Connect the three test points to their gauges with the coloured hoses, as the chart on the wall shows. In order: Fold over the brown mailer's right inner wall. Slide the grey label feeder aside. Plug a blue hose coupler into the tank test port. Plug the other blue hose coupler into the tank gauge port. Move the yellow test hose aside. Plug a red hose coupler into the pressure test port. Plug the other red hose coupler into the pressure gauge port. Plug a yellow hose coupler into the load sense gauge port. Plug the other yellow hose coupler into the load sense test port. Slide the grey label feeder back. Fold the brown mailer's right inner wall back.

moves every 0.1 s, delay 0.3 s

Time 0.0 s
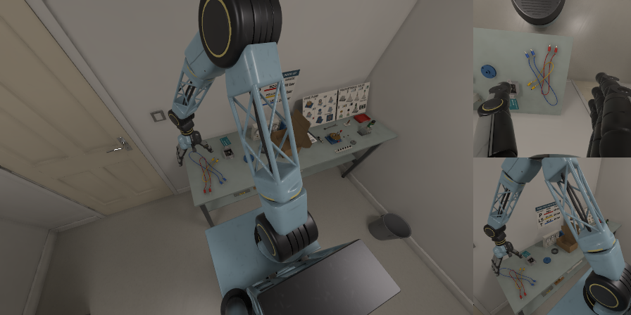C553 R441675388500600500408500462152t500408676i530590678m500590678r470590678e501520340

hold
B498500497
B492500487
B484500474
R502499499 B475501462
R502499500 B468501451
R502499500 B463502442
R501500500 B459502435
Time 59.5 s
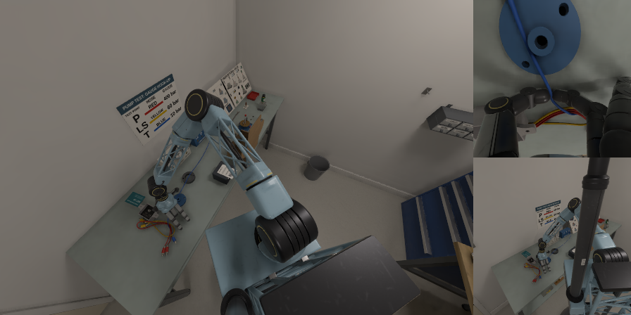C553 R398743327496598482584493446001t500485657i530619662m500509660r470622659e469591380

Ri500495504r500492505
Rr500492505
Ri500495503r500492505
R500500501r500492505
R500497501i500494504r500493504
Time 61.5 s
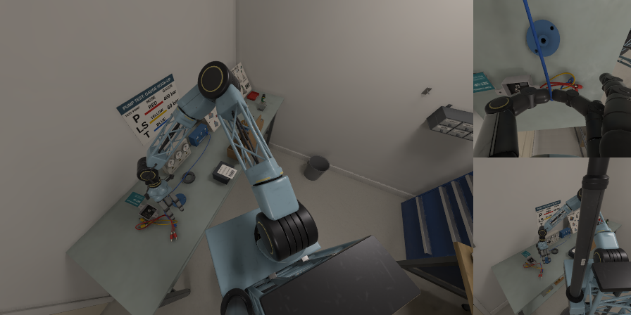C553 R401707330496598482584494445000t500486657i530596676m500508660r470596676e487567380

R504474505
R503482504
R501489502
R501495501
hold
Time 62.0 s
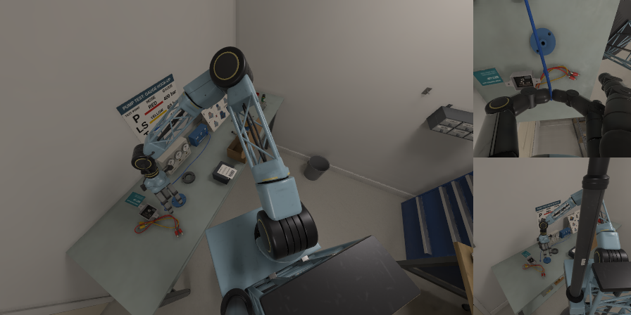C553 R404691333496598482584493445000t500486657i530595676m500508660r470595676e497558378

hold
hold
hold
hold
hold
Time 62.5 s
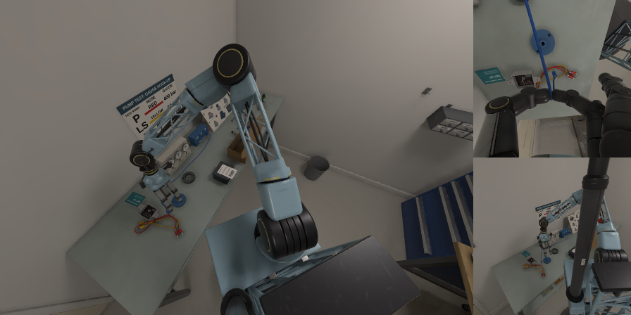C553 R405688334496598482584493445000t500486657i530595676m500508660r470595676e499556378

hold
hold
hold
hold
hold
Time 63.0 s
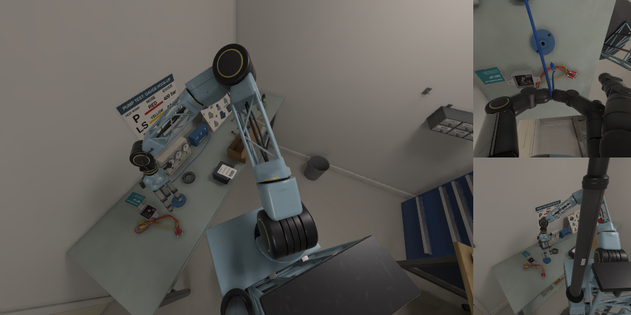C553 R405688334496598482584493445000t500486657i530595676m500508660r470595676e499556378

hold
hold
hold
hold
hold
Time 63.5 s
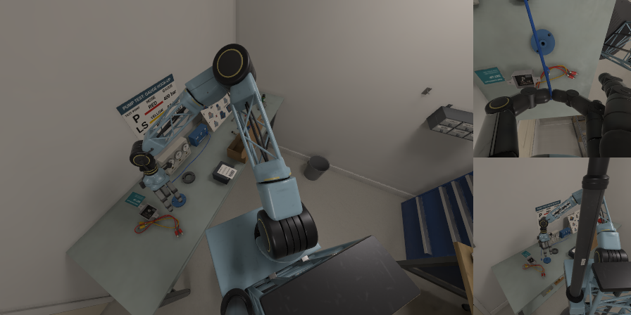C553 R405688334496598482584493445000t500486657i530595676m500508660r470595676e499557378

hold
hold
hold
hold
hold
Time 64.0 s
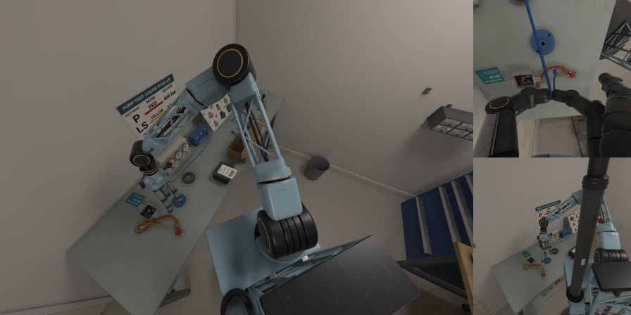C553 R405688334496598482584493445000t500486657i530595676m500508660r470595676e499557378

hold
hold
hold
hold
hold
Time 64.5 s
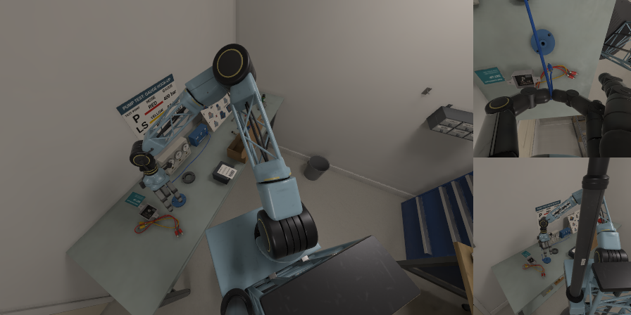C553 R405688334496598482584493445000t500486657i530595676m500508660r470595676e499557378

hold
hold
hold
hold
hold
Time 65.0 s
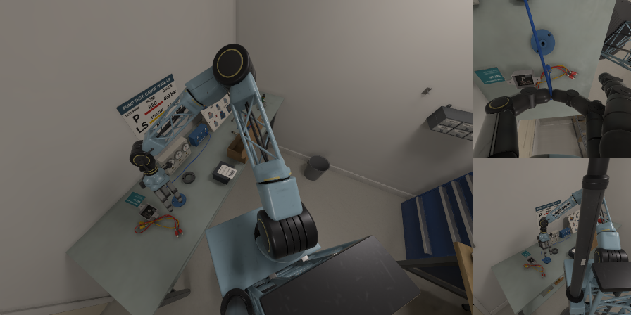C553 R405688334496598482584493445000t500486657i530595676m500508660r470595676e499557378

hold
hold
hold
hold
hold
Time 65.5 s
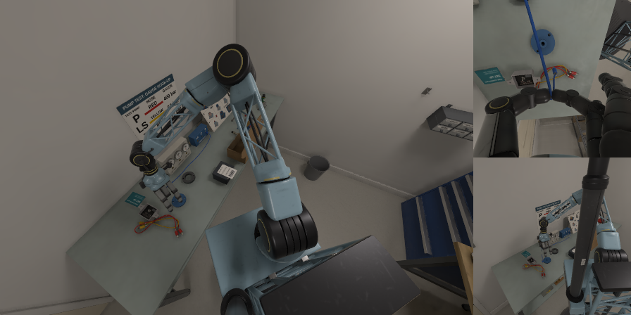C553 R405688334496598482584493445000t500486657i530595676m500508660r470595676e499557378

hold
hold
hold
hold
hold
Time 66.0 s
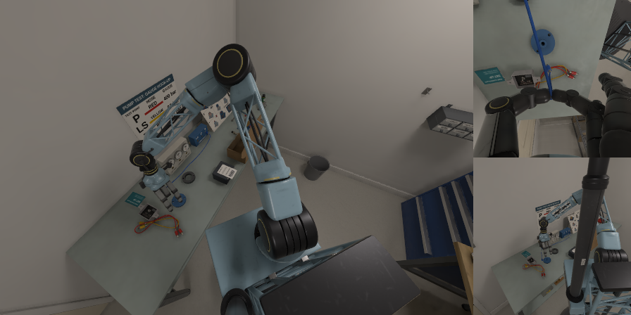C553 R405688334496598482584493445000t500486657i530595676m500508660r470595676e499557378

hold
R504500500
R508501501
R515503501
R521504501
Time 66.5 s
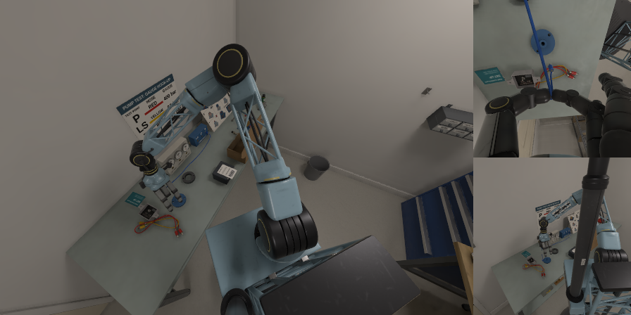C553 R405688334496598482584493445000t500486657i530595676m500508660r470595676e499557378

R526505502
R529506502t500505498m500491495r500499501
R530508502t500503499m500494497
R528511501t500502499i500503499m500495497r500502499
R525516500499501499500i500505498r500504498
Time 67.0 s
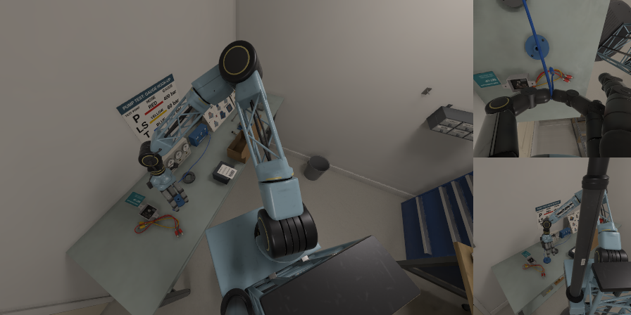C553 R413690334496598482584493446000t500486657i530595676m500508660r470595676e505554379

R522520498i500505497r500506497
R521522497500501500500i500504498
R520523496500502500500t500503499m500494497
R520523496i500500501m500493496r500499500
R519524497500502500500t500504498i500497502m500492495r500497501
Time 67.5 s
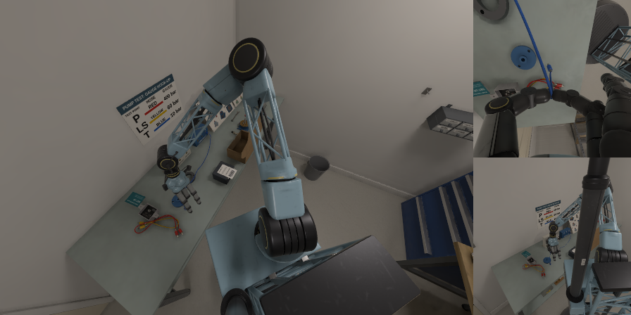C553 R427697334496598481583492445000t500485657i530599674m500508661r470598675e512554380

R520524497t500505498i500496502m500491495r500496502
R520524496501502500500i500498501m500490494r500497502
R520523496t500506497i500498501r500497501
R520523496500502500500i500498501r500498501
R521523496e493508504
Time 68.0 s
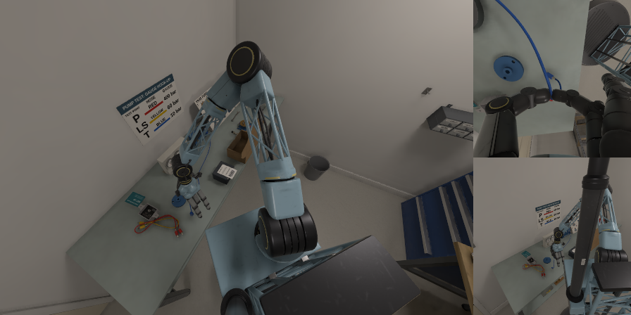C553 R438710333495598481581493442000t500486657i530599675m500508660r470598675e510556381

R520523497500502500500e490509503
R519523497i500499500e489510503
R517522497501502500500i500499500r500499500e490511504
R515520497i500499500
R514518498i500499500
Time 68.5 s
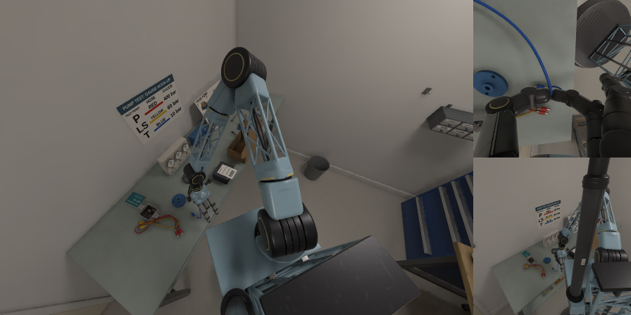C553 R448723330494598481579493440000t500486657i530596676m500508660r470595676e505559382

R512517499500501499500t500505498m500491495
R511517499t500503499m500494497
R510515499t500502499i500503499m500495497r500503499
R509512498i500505498r500505498
R506509499i500506497r500506497
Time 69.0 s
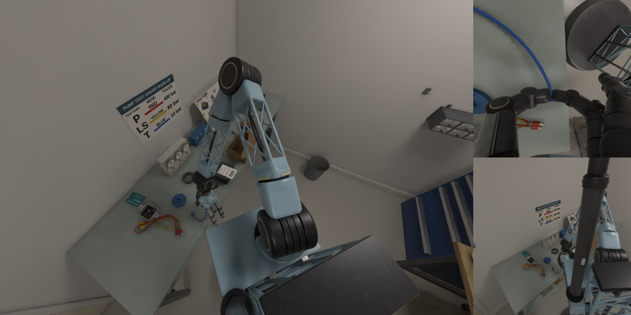C553 R456734329494598481578493438000t500486657i530594676m500508660r470594676e503567386

R503506499500501500500i500505498r500505498
hold
R501500500i500502499r500502499
hold
hold
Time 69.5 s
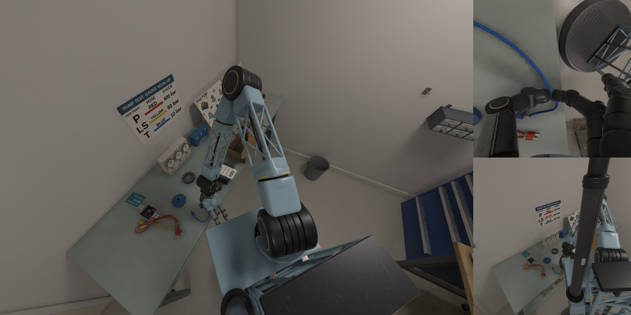C553 R460740329494598481577492437000t500485657i530600674m500508661r470600674e505575390

Ri500501499r500501499
Rt500499500i500506496m500500498r500507496
Rt500492500i500515490m500510499r500515491
Rt500487501i500516489m500516499r500519487
Rt500487501i500513490m500516500r500515488
Rt500492501i500509493r500509492
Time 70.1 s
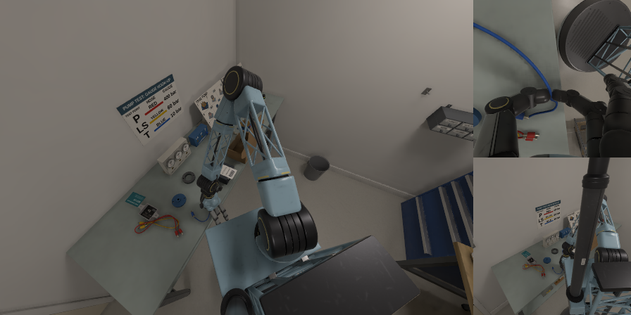C553 R460740329494598481577492437000t500485657i530603672m500509661r470603672e505575390

Rt500496500m500504500
Rm500501500
Ri500502498
hold
Ri500501499
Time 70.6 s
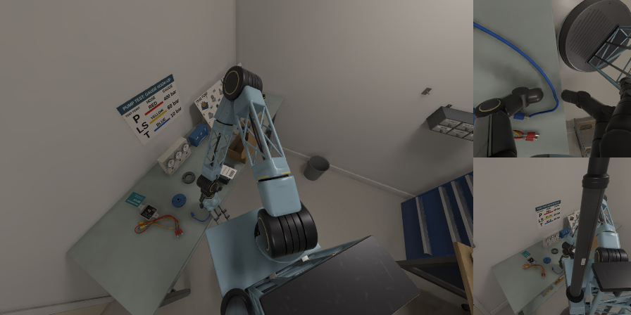C553 R460740329494598481577492437031t500472658i530623658m500526660r470624657e505575390

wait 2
R500497500
R500492500
R500484500
R500479500501499500500t500498500m500502500
R498477499502496497500
R495478497504493494500
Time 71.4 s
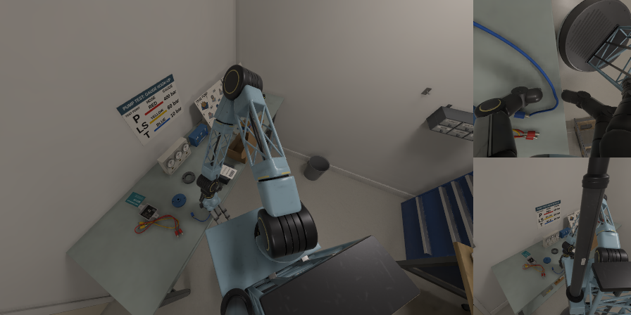C553 R460739329494598481577492437032t500471658i530624657m500526660r470624657e505573389

R489483494507488491500
R488488492510484488500e455489473
R488492491512482488500e454500477
R488494491514482488500e449503474
R487496491515482490500
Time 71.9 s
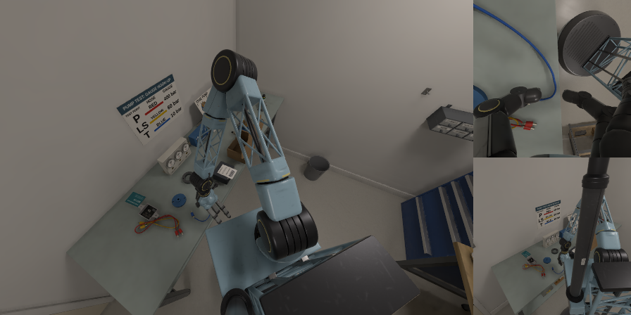C553 R459728328503599488583491444035t500470658i530624657m500528660r470624657e495558378

R487497491516481491500
R489497492517481493500
R489496492517481495500
R489496491518480496500
R490497491519479498500
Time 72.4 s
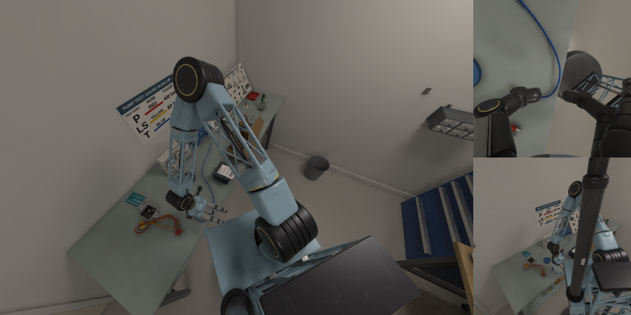C553 R453724324521596516594484471035t500469658i530624657m500528660r470624657e470558363

R490497490519478499500
R490496491519477501500
R490496491519477503500e458523450
R491497491519476506500e460528451
R491497492518476507500
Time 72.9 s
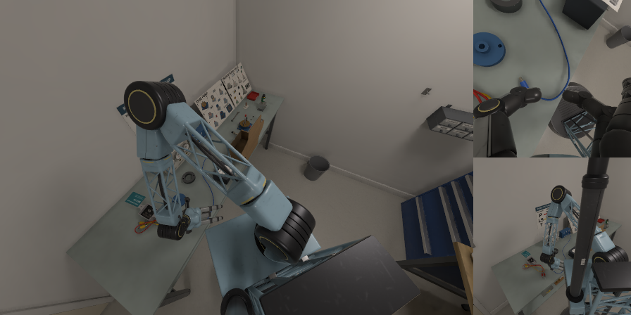C553 R447722321513584552599483502035t500469658i530624657m500528660r470624657e445562339

R492499493516477507500
R493502494513479508500
R495507495510484507500
R497509497507489505500
R499509498
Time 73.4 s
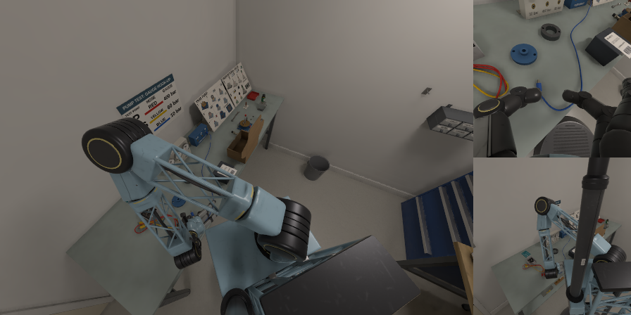C553 R441720318479564574591485538035t500469658i530624657m500528660r470624657e426574315

R500508499501498501500
hold
hold
hold
R499505502t500504500m500497500
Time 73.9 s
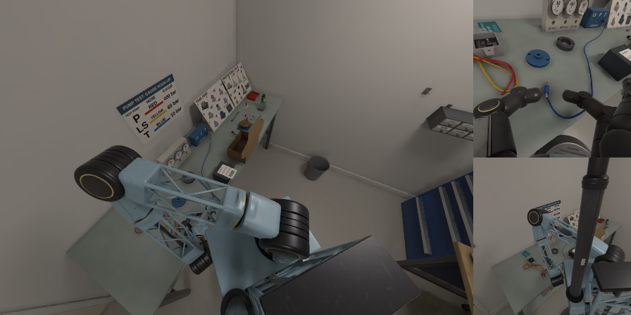C553 R439723316462554575584487552035t500469658i530624657m500528660r470624657e418588305

R497510504t500505500m500495500
R495517507t500501500m500499500
R493522508t500503499i500499502m500496498r500498502
R493525509501499500500t500499500i500500501m500499500r500501500
R493524508
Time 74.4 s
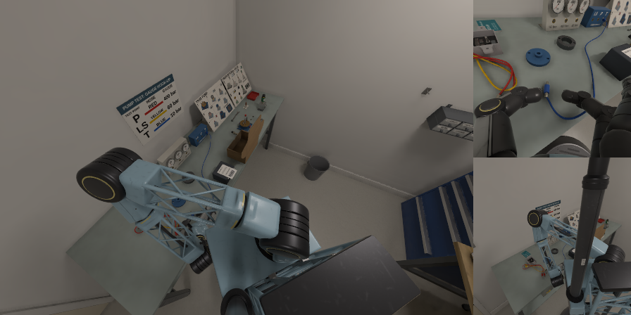C553 R438726317462554575584487552031t500472658i530624657m500526660r470624657e418590306

R496521505t500504498i500497503m500493498r500497503
R499517503t500501500i500499500m500499501r500499500
R500513501t500503499m500497499r500499500
R500509500t500500501i500502498m500503501r500502498
R500505500m500502501
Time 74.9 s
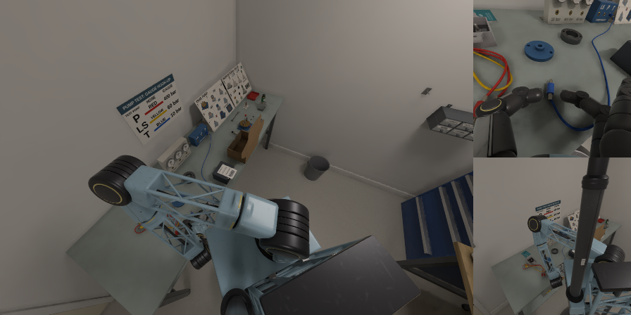C553 R435738321461553575584486553026t500473657i530624658m500523659r470624657e416602307

R500504500t500500501
R501504500r500499501
Rt500502501m500498500r500499501
Rt500505501m500495500
hold
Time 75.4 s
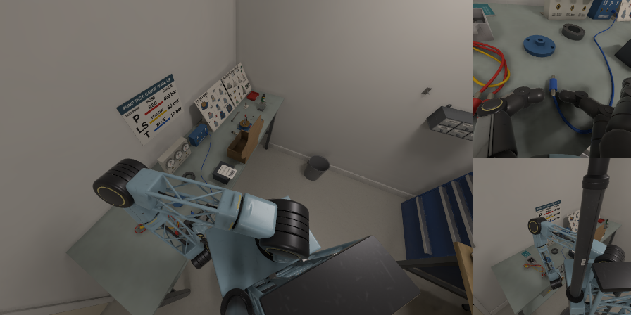C553 R434742321461554575584486553024t500475657i530625657m500523660r470626656e415606307

Rt500505500m500495500
Rm500495500
Rt500504500m500495500
Rt500504500m500495500
Rt500505500m500495500
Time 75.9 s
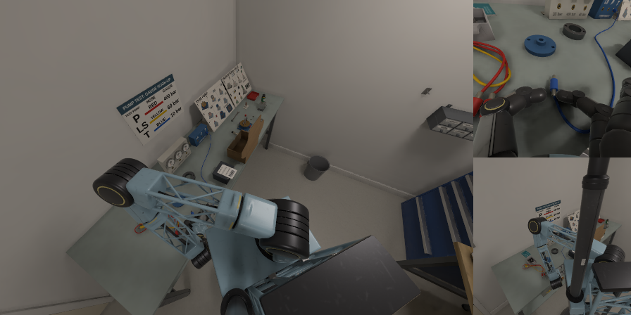C553 R434742321461554574583487553016t500478658i530624657m500517660r470626655e415605308

Rt500505499m500495500
Rt500505499m500495500
Rt500505499m500495500
Rt500502499m500496498r500498502
Rt500504498i500496503m500494497r500495505
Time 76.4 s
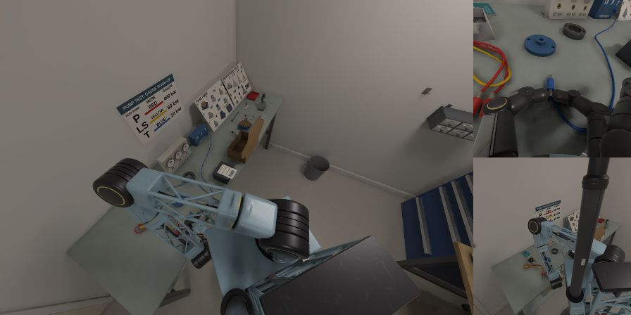C553 R435742321461554575583487553005t500482658i530624657m500510660r470626655e415605308

Ri500494505m500494496r500493506
Ri500494505
Rt500504498i500495504r500495505
Rr500493506
hold
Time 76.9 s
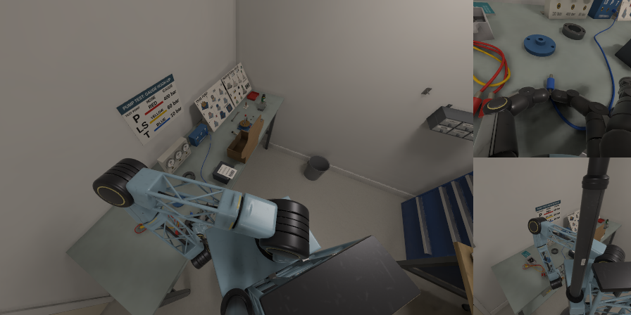C553 R435742321461554575584486553002t500483658i530620660m500508660r470625657e415605308

R500501501
R500499501
R500492500
R500484501
R499476505500500502500i500499501r500495504
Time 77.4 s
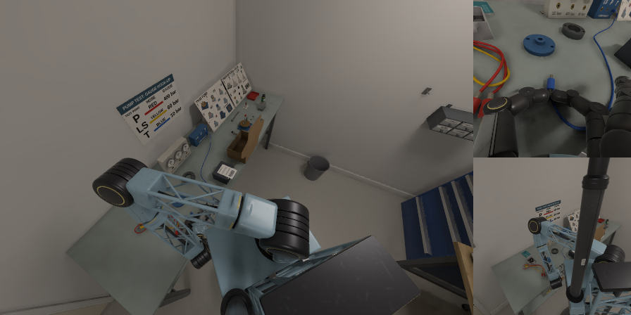C553 R435742321462554575584486553002t500483658i530617663m500508660r470624658e415605308

R497470510i500498502r500496503
R493468519500500502500i500496503r500496503
R490468528500500502500i500495503r500496503
R488471537500499502500r500496503e521457521
R486476543500499503500i500497502r500496502e522462523
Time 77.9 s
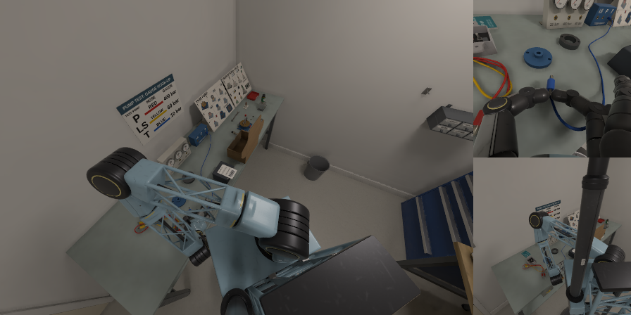C553 R434730324461554575584487553002t500483658i530616664m500508660r470616664e418595310

R484484547500498503500e521471525
R483490550500497503500r500498501
R482495551500496503500t500504498m500495497
R483499551499495503500t500505498m500494497
R483502551499493504500m500493496
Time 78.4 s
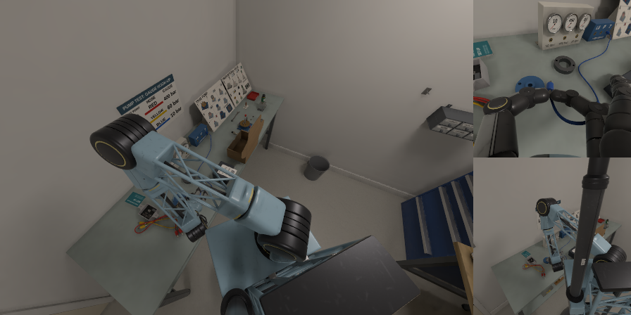C553 R426718345457552574583491555001t500483658i530610668m500507660r470610668e428575321

R484505550500490503500t500506497m500492495e517501531
R485510547499486503500m500491495r500499501e516508532
R486514544499482503500t500507497i500499501m500490495e517513536
R487519541499480503500t500507496i500498501m500489494r500498501e518519540
R487522538499479502500e517522537
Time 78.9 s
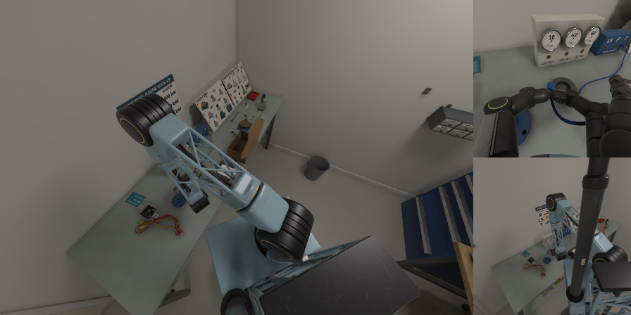C553 R416719372445549567576496565001t500484658i530610668m500508660r470610668e439571338

R485521531499482501500t500509495i500497501m500487492r500497501e513521529
R484517523499487501500e508517519
R484512515499493501500t500510495i500497502m500486492r500497502
R485509509
R489505504500499500500t500511494i500497502m500484490r500497502
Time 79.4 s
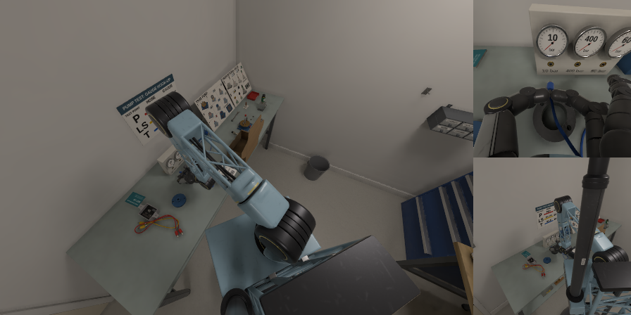C553 R408729391425548545551499586000t500484659i530606670m500507660r470606670e447580355

R494502502i500496502m500483489r500496502
Ri500494503m500484490r500494503
R499500500t500508495i500493504m500488493r500493504
Rt500507496i500494503m500490494r500494503
hold
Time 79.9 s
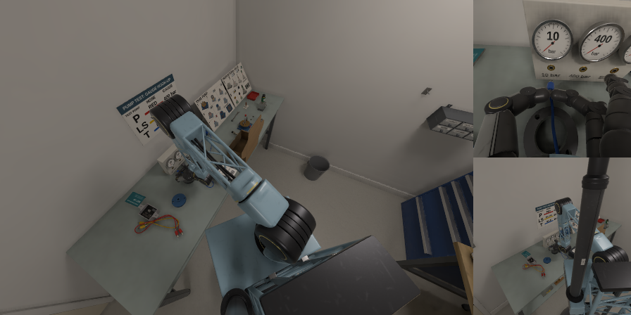C553 R402732395422548542547500588000t500484659i530602672m500507661r470602672e447584358

hold
R503498499
R507496496
R513492492
R518490488501500499500e501490496
R524489480502500498500e498490493
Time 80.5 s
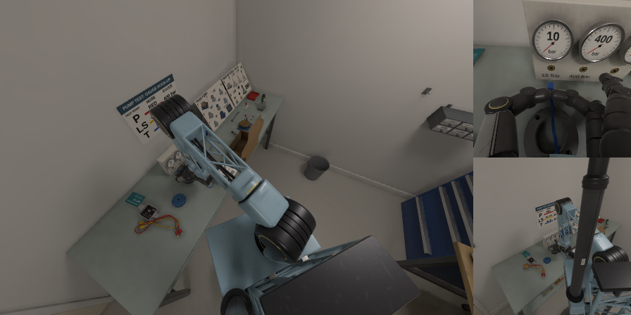C553 R402732395423548541547500588000t500484659i530595676m500507661r470595676e447584358

R528490471503499498500t500508495i500499500m500489493r500499501e496493492
R532492463504499498500t500509495m500487492e493498491
R534496459505499497500t500510494m500485491e490505491
R532500460505499497500t500511493m500483489e487511492
R527504466504499497500t500513492m500482488e487519493
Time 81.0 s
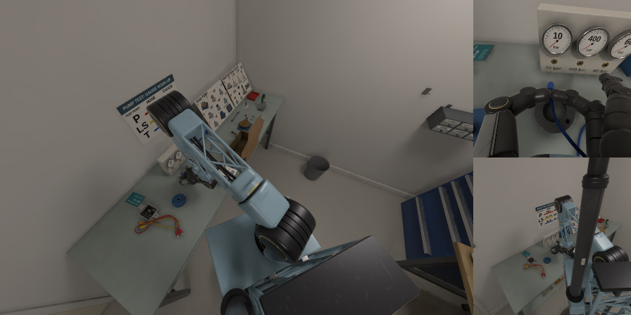C553 R413727386424549542547497588000t500484659i530595676m500507661r470595676e447579356

R520511475503500498500t500514492m500480487
R513516484
R506519493501500500500t500512492m500482488
R502519498t500509494i500499501m500486492r500499500
R501516499t500508496m500489494
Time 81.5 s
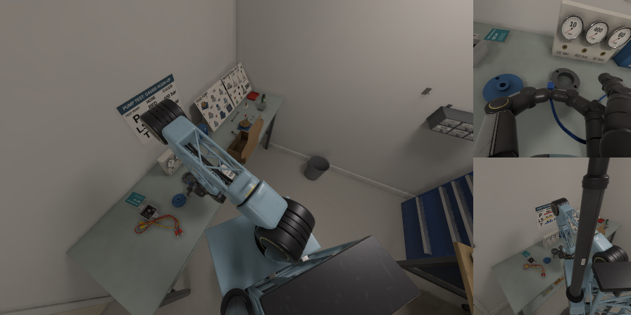C553 R428728367426550545545487588000t500484659i530594676m500508661r470595677e441585352

R500511500
R500506500
R500503500i500501500r500501500
hold
hold
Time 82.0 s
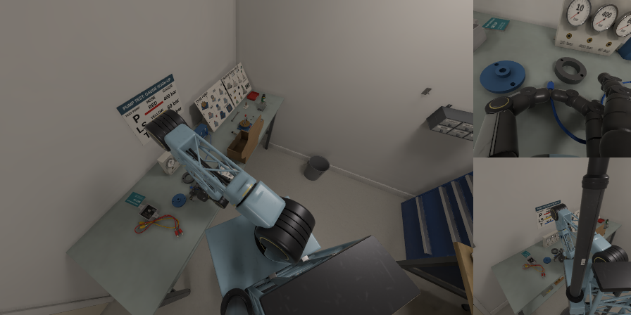C553 R430736365426549545545487588000t500484660i530594677m500508661r470593677e439596354

R501500500
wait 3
Rt500506495i500503498m500491494r500503498
Rt500500498i500514492m500501497r500515492
Rt500493498i500520489m500511498r500517491
Rt500490499i500521487m500515499r500521487
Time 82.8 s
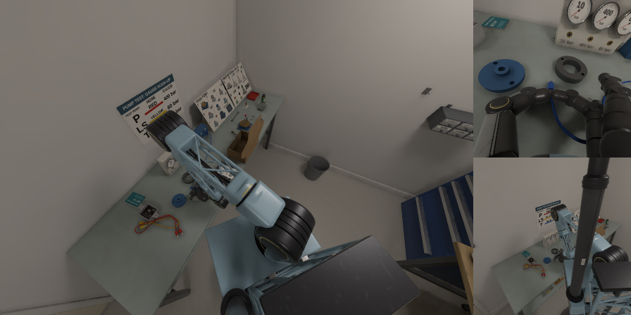C553 R430737365426549545545487588000t500485660i530595677m500508662r470594677e439597354

Ri500516489m500514501r500515489
Ri500510491m500507501r500510492
Ri500505495r500505496
Ri500504496r500505496
Rr500505496
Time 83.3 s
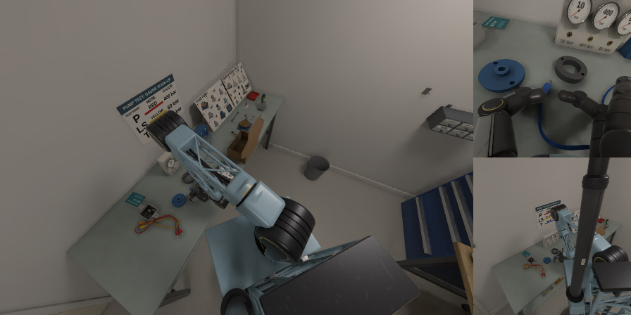C553 R430737365426549545545487588022t500476658i530620662m500522660r470619662e439597354

Rr500503497
hold
hold
hold
R500497500e498496497
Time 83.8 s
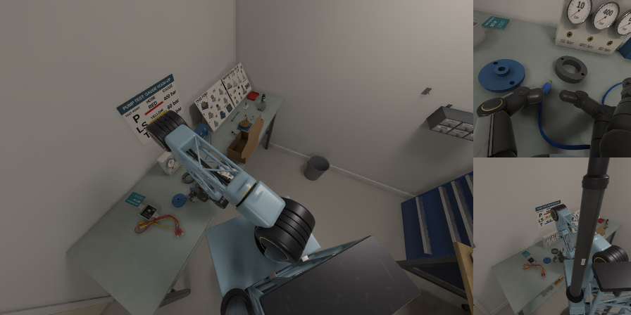C553 R430737365426549545545487588025t500474658i530624657m500523660r470624658e439597354

R500492500e499491496
R500483499499500498500e502475493
R500476500497501496500t500499500m500502500e507460491
R500471501496501494500t500495500m500505500e510447486
R499472501495501492500m500505500
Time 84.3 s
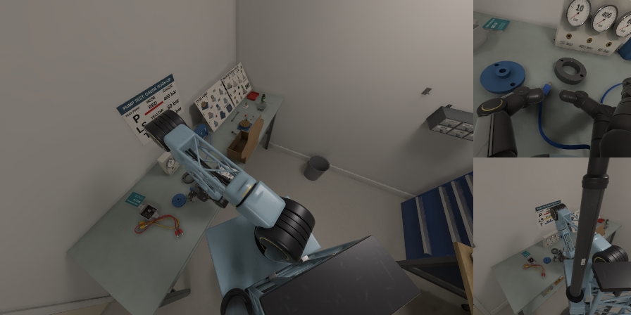C553 R430735365426550545545487588025t500474658i530625657m500523660r470625657e439596353

R499480500495501492500m500504500
R500490500496501493500
R500499501497501496500
R500503501
R500503500
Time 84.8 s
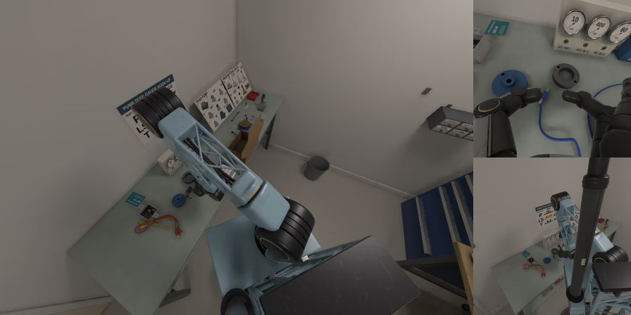C553 R429723365433561542545488588034t500470658i530625657m500528660r470625657e444571347

hold
hold
hold
R500505499500499500500t500504500m500498500
R499510498500498499500t500505500m500495500
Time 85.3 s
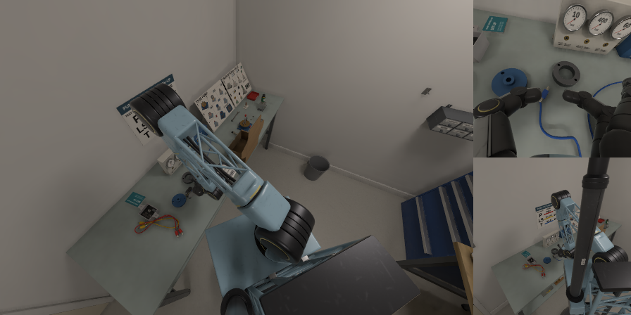C553 R430724365435563542545489588035t500470658i530625657m500528660r470625657e445568346

R497517496500497499500t500505499i500498502m500495498r500498501e491518501
R495523494500497500500t500501500i500500501m500499500r500501500e488526503
R495526494500497500500t500499500m500499500r500501500e489529505
R497525495500497500500t500503498i500497503m500492497r500498503e491527506
R498521497500498500500t500499500i500500499m500499500r500499500e493523504
